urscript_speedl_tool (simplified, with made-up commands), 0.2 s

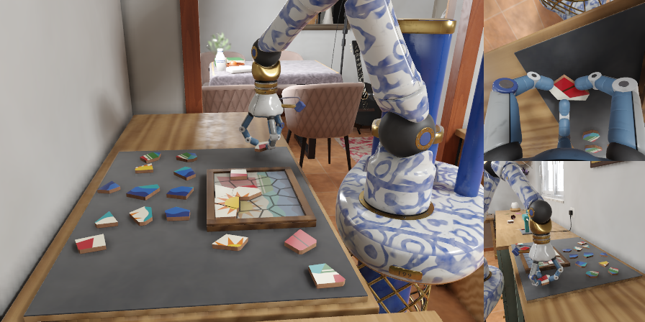R 63 369 1034, 1 100 1, -69 1 -72, 37, tips 0 -27 132, 23 13 132, -23 13 132. Base. Camera 407, 0 37 93, 100 0 0

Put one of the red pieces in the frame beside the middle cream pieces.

speedl(in_tool([0.042, 0.137, -0.046, -0.03, 0.01, -0.84]), a=5)
rq_move(216)
set_thumb([0.000, 0.000, 0.000])
set_index([0.000, 0.000, 0.000])
set_middle([0.000, 0.000, 0.000])
set_base([0.000, 0.000, 0.00])
